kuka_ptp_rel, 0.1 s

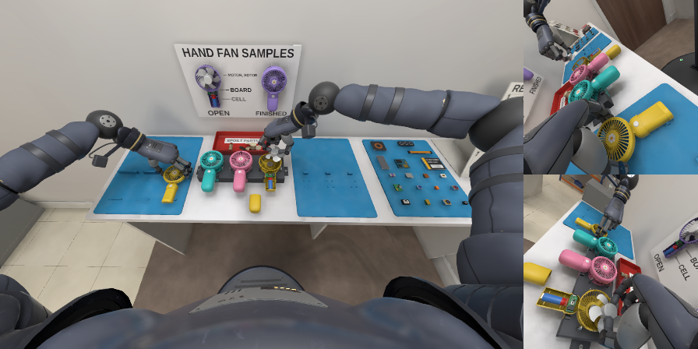R joints 93 40 -100 101 102 -46 -15, 511 -59 92, -5 0 -100, 32 95 -1, 11, tips 18 29 106, 18 64 108, 7 45 63, -10 42 56, -22 41 51. L joints 65 64 -73 92 114 -71 -73, 484 288 30, 0 0 -100, 4 100 0, 70, tips 15 -4 124, 23 -90 126, 7 -90 126, -10 -43 56, -22 -42 51. Torso joints 622. Base. Head -2 55. Camera 122 -2 523, 57 -2 -82, -4 -100 0

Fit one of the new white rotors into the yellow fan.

R: PTP_REL {A1 -0.53, A2 -0.41, A3 -0.90, A4 -0.12, A5 -0.71, A6 1.19, A7 0.20}
R: GRIP(0.0)
L: PTP_REL {A1 0.08, A2 0.01, A3 0.03, A4 0.03, A5 0.02, A6 -0.09, A7 0.07}
L: GRIP(55.5)
SET_torso({t1 -0.9})
